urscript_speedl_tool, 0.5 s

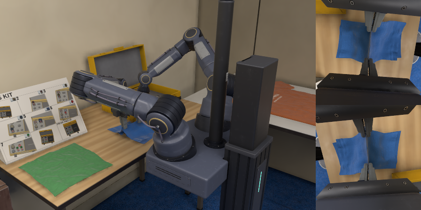R -96 722 1534, -15 98 -16, -73 0 68, 2. L -164 720 1463, 10 99 10, 73 0 -69, 2. Base. Camera 778, 0 38 92, 100 0 0

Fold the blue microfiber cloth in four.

speedl(in_tool([-0.014, 0.001, 0.035, 0.00, 0.00, 0.00]), a=5) # right
rq_move(253) # right
speedl(in_tool([0.005, 0.000, 0.035, -0.01, -0.25, 0.00]), a=5) # left
rq_move(253) # left
set_base([0.000, 0.000, 0.000])
